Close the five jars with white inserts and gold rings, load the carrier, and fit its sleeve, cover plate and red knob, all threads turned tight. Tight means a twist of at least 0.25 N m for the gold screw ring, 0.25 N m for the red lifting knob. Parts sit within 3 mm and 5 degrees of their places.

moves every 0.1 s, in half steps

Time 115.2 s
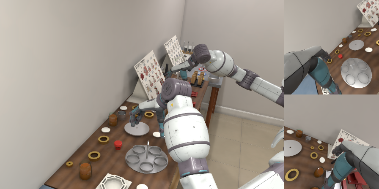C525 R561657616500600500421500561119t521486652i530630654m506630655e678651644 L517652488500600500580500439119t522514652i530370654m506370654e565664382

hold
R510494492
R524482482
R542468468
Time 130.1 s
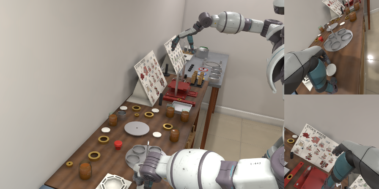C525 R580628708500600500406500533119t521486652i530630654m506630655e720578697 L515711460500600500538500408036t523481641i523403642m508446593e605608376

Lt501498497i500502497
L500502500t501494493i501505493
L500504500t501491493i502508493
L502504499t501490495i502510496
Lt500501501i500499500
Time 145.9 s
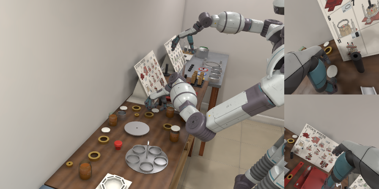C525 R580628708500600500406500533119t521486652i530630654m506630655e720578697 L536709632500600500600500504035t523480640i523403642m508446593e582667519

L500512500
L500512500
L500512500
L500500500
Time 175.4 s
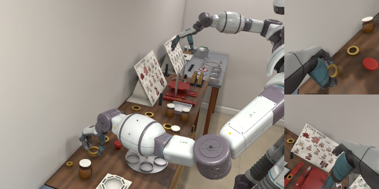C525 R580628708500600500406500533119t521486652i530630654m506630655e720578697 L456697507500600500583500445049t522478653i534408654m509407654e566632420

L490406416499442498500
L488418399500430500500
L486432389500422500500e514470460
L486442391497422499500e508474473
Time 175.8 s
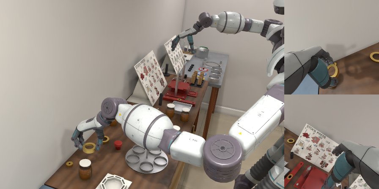C525 R580628708500600500406500533119t521486652i530630654m506630655e720578697 L454679487500600501599500489049t521478653i534408654m509407654e570626410

L488464417497440499500
L493490451497464499500
L495504475497482499500
L498502488497490499500
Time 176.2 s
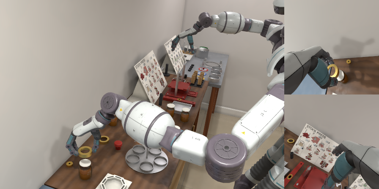C525 R580628708500600500406500533119t521486652i530630654m506630655e720578697 L452674475500600500598500520049t521478653i534409654m509407654e570624409

hold
hold
hold
L500502500
hold
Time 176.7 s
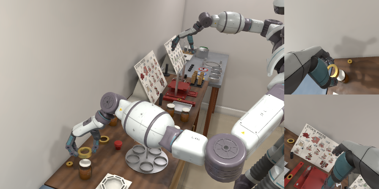C525 R580628708500600500406500533119t521486652i530630654m506630655e720578697 L452674474500600500598500522049t521478653i534409654m509407654e570624409

hold
hold
L499518507
L498538513502500499500
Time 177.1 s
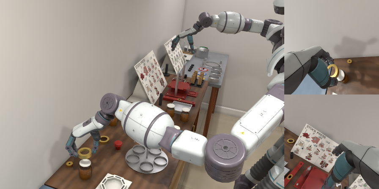C525 R580628708500600500406500533119t521486652i530630654m506630655e720578697 L452675474500600500598500522049t521478653i534409654m509407654e570625409

L498558513
L498564508
L500558504501500502500
L500544500
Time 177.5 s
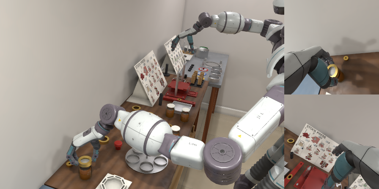C525 R580628708500600500406500533119t521486652i530630654m506630655e720578697 L451689476500600501598499522049t521478653i534409654m509407654e571630412

L500520500
L503510501
hold
hold
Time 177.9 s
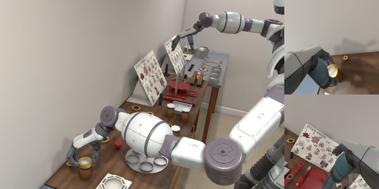C525 R580628708500600500406500533119t521486652i530630654m506630655e720578697 L451690476500600501598500522049t521478653i534409654m509408654e571631412

hold
L503510501499506498500t503473495m499513497e500494496
L503510501499530498500e505484481
L502510499500556500500e511478471
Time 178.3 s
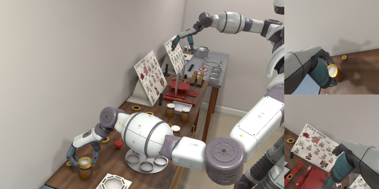C525 R580628708500600500406500533119t521486652i530630654m506630655e720578697 L451690476500600500600500508049t522477653i534408654m508407654e571629411

L502510499502570499500e510472469
L502510499502574499500e503466476
L500510500502572499500e497472486
L500510500502568499500
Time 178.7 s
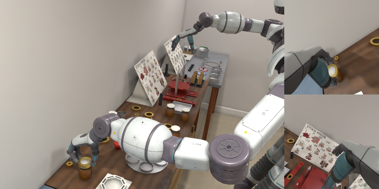C525 R580628708500600500406500533119t521486652i530630654m506630655e720578697 L451690476500600500591500459049t522478653i534409654m508408654e572623406

L500510500502568499500
L500510500502568499500
L500510500502568499500
L500510500502570499500
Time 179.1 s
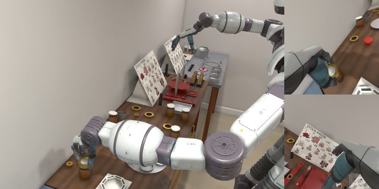C525 R580628708500600500406500533119t521486652i530630654m506630655e720578697 L452690476500600500567500425049t522478653i534409654m508408654e569623410

L500510500501576497500
L501510502499580498500
L501510502499586498500t501474494
L501510502499586498500
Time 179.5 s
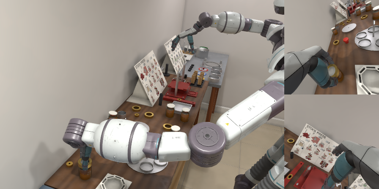C525 R580628708500600500406500533119t521486652i530630654m506630655e720578697 L452690476500600499517499401049t522478653i534409654m508408654e559624424

L501510502501580497500
L501510502499568498500
L501510502499542498500
hold
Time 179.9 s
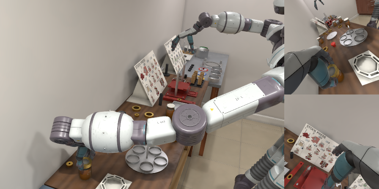C525 R580628708500600500406500533119t521486652i530630654m506630655e720578697 L451690476500600500471500404049t522478653i534409654m508409654e547619443

hold
R497496495498500501500
R486494483491502505500
R473490467479506512500
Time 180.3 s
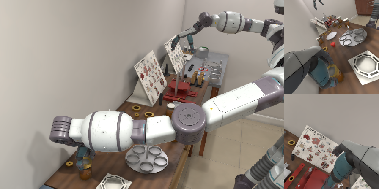C525 R579628707499600498406500534119t521486652i530630654m506630655e720578697 L451690476500600500470500405049t522478653i533409654m508408654e547618445

R455480443462512519500 Lt500473494
R443466422446516526500
R431444404430522530500
R422426397415526533500
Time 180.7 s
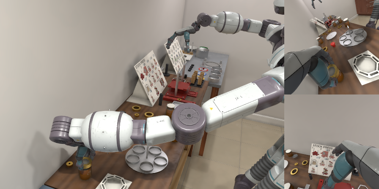C525 R566618687478588458412500547119t521486652i530630654m506630655e717579698 L452690476500600500470500405049t521478653i533409654m508408654e547618445

R422410404407528531500
R429402418403530526500
R436394437400530521500
R443392454399530519500
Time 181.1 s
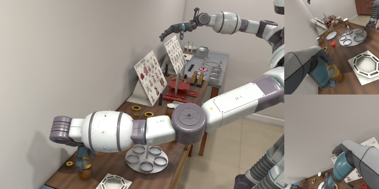C525 R551595669453538420421524557119t521486652i530630654m506630655e713581699 L452690476500600500470500405049t521478653i534409654m508408654e547618445

R447392474397528516500
R454396491395528512500
R457402510395526508500e481500503
R461412524394524506500
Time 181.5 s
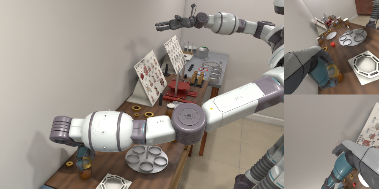C525 R541571668437474426429557541119t521486652i530630654m506630655e709582700 L452690476500600500470500405049t521478653i534409654m508408654e547618445

R465424540393524505500
R469444551391522501500
R472460561393522500500
R472476566393522497500
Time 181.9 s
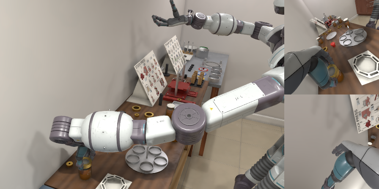C525 R535559679430437467432573505119t521486652i530630654m506630655e705583700 L452690476500600500470500405049t521478653i534409654m508408654e547618445

R478496567393520497500
R482512567392520496500
R485538563392520496500
R486544558394522495500
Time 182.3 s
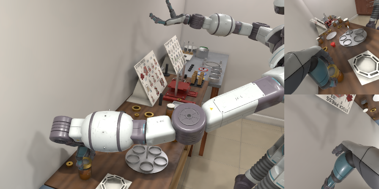C525 R531562698427442536432558455119t521486652i530630654m506630654e702585701 L452690476500600500470500405049t521478653i534409654m508408654e547618445

R489568547395522492500
R494574535395522492500
R498590522397524491500
R503594510397526488500
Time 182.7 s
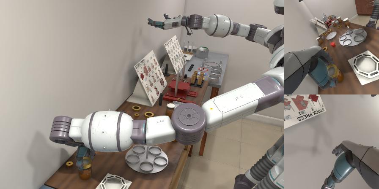C525 R531580707434491575425520437119t521486652i530630654m506630655e697588701 L452690476500600500470500405049t521478653i534409654m508408654e547618445

R508604493399526487500
R513604479400528485500
R521604463403532481500
R526600451406534479500e479504500
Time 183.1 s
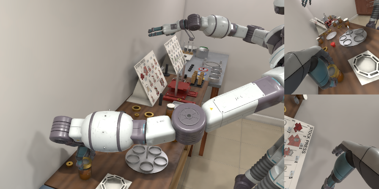C525 R536604701454553571413488452119t521486652i530630654m506630655e694590701 L452690476500600500470500405049t521478653i534409654m508408654e547618445

R532596434409534475500e479502500
R539588426412536473500
R546582413415536467500
R548570409421536464500
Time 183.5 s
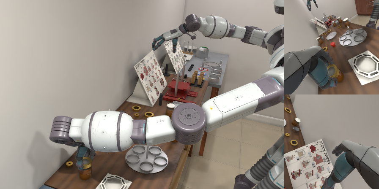C525 R546624683484593532402488485119t521486652i530630654m506630655e690592701 L452690476500600500470500405049t521478653i534409654m508408654e547618445

R547552412431534465500
R542538424444528469500
R532522441460520474500
R522514461473514481500
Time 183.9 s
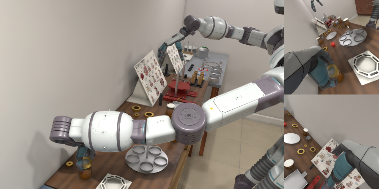C525 R555631669505600500400505503119t521486652i530630654m506630654e687594700 L452690476500600500470500405049t521478653i534409654m508408654e547618445

R509506479
R502502495496502497500
hold
hold
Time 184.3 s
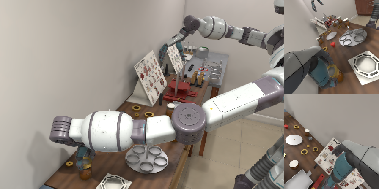C525 R557632666509599494401510506119t521486652i530630654m506630654e687594700 L452690476500600500470500405049t521478653i534409654m508408654e547618445

hold
hold
R496502500
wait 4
Ri501500500
R497502499i502500500m502500500
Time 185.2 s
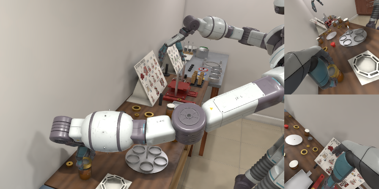C525 R557632666509599494401510506119t521486652i530630654m506630654e686594700 L452690476500600500470500405049t521478653i534409654m508408654e547618445

Ri503500500m503500500
hold
hold
Ri501500500
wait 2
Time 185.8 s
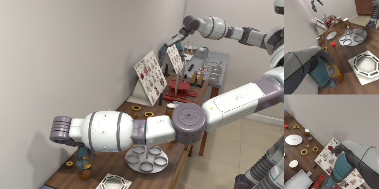C525 R557632666509599494401510506119t521486652i534629654m509630654e686594700 L452690476500600500470500405049t521478653i534409654m508408654e547618445

Rt500503501i500494501m500497500 L501502502
Rt500506501i500490501m500493500 L501492502
Rt500510501i500488500m500490500 L500466500
Rt500506501i500496500m500489500 L502436503e504478466
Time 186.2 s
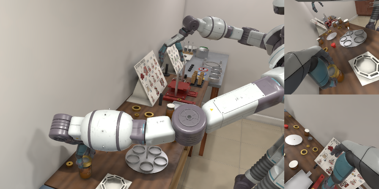C525 R556632666509599494401510506105t522494653i533617655m509622654e686594700 L451686476500600499470500405049t520478653i534409654m508408654e547618443

Rt500505500i500497500m500495500e501492502 L517420518500494500500e519482439
Rt500501500m501500500 L540422535500486500500t503473495
Rt500508501i500494500m500498500 L555424550502482499500
Rt500501500i500499500 L566422562502478499500
